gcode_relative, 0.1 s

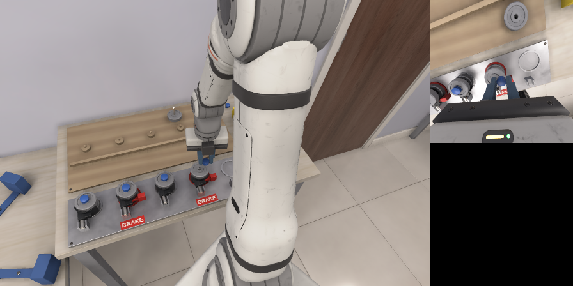R 347 -197 974, -1 -1 -100, -66 -75 1, 21. Base. Camera 50 155 1594, 39 -52 -76, -74 -66 6

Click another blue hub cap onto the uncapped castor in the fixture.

G91 G1 X0.9 Y3.8 Z-3.2 A0.0 B0.0 C0.0 S10.4
